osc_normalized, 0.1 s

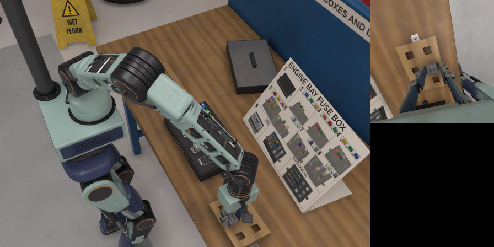R 285 -469 54, 0 2 -100, -100 -1 0, 40. Base. Camera -72 -873 1156, 28 56 -78, 89 -45 -1

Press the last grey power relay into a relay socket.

[0.000, 0.000, 0.000, 0.000, 0.000, 0.000, 0.96, 0.000, 0.000, 0.000]
